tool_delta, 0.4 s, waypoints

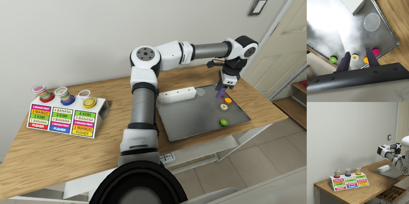R 325 423 436, 0 100 0, 25 0 97, 46. Base. Head -15 49. Camera 506, 0 75 66, 100 0 0

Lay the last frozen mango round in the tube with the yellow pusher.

R425525535499500488500
